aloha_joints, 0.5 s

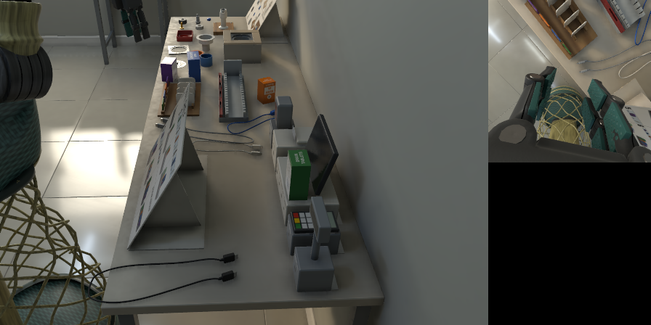R joints 164 -8 17 123 -3 -32 40, 596 -59 330, 14 -4 -99, -32 -95 0, 50. Torso joints 731. Base. Camera -433 -1164 853, 68 45 -58, 56 -83 1
[2.856, -0.147, 0.293, 2.151, -0.058, -0.561, 0.702, 0.44, 0.731, 0.000, 0.000, 0.000]

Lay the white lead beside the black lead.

[2.861, -0.147, 0.294, 2.155, -0.058, -0.561, 0.702, 0.44, 0.731, 0.093, 0.000, 0.000]
